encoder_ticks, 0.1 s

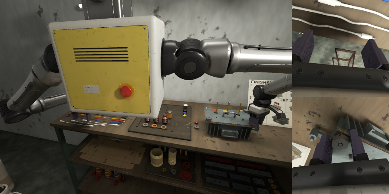R joints 17 91 -52 95 88 -55 -32, 331 -617 125, 0 0 -100, -60 80 0, 37. L joints -18 54 -2 115 49 -86 21, 311 441 61, 0 0 -100, 0 -100 0, 94. Torso joints 462. Base. Camera -451 -207 573, 90 22 -38, 22 -97 -4
2237,3081,1457,3125,3045,1426,1685,37,1844,2657,2020,3353,2604,1072,2288,94,462,0,0,2048

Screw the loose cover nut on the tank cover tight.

2233,3080,1461,3125,3045,1426,1354,37,1844,2657,2020,3353,2604,1072,2288,94,462,0,0,2048
